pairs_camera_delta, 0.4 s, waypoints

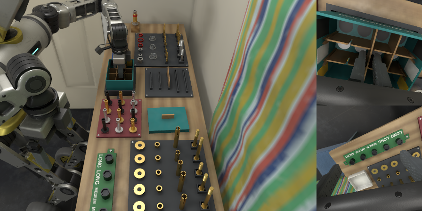R -240 88 604, -4 69 72, 17 -71 68, 110. L -167 -144 1132, -6 69 72, -4 -72 69, 14. Base. Camera 777, 4 -69 -72

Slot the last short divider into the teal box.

R: position x=+0 y=+0 z=+0 | L: position x=+14 y=-33 z=-33 rotation rx=+0.2 ry=-3.6 rz=-3.9 grip=+3 | base forward=+0 left=+0 turn_left=+0.0
